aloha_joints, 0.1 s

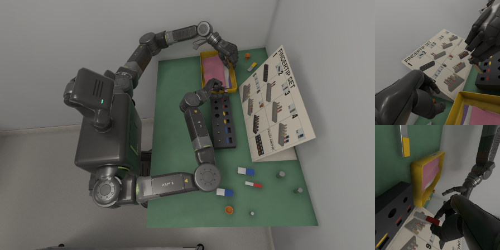R joints 90 1 -84 101 21 -64 -2, 515 198 117, 88 -1 -47, 1 100 0, 2, tips 16 35 124, 16 60 125, 7 45 62, -10 43 56, -22 42 51. L joints 78 70 -59 84 124 -53 -48, 576 341 123, 29 -33 -90, -59 68 -44, 11, tips 15 -28 125, 15 -65 126, 6 -43 74, -10 -40 66, -22 -39 59. Torso joints 200. Base. Camera 394 -324 846, -9 46 -89, 99 -9 -14
[1.355, 1.222, -1.025, 1.474, 2.172, -0.918, -0.845, 0.11, 0.015, -0.028, 0.125, 0.015, -0.065, 0.126, 0.006, -0.043, 0.074, -0.010, -0.040, 0.066, -0.022, -0.039, 0.059, 1.570, 0.014, -1.473, 1.755, 0.372, -1.126, -0.027, 0.02, 0.016, 0.035, 0.124, 0.016, 0.060, 0.125, 0.007, 0.045, 0.062, -0.010, 0.043, 0.056, -0.022, 0.042, 0.051, 0.200, 0.000, 0.000, 0.000]

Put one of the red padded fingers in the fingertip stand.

[1.354, 1.221, -1.025, 1.475, 2.173, -0.918, -0.845, 0.12, 0.015, -0.027, 0.125, 0.015, -0.066, 0.126, 0.006, -0.043, 0.074, -0.010, -0.040, 0.066, -0.021, -0.039, 0.059, 1.549, -0.008, -1.488, 1.730, 0.334, -1.116, -0.015, 0.00, 0.016, 0.043, 0.122, 0.017, 0.052, 0.123, 0.007, 0.045, 0.063, -0.010, 0.043, 0.056, -0.022, 0.042, 0.051, 0.200, 0.000, 0.000, 0.000]
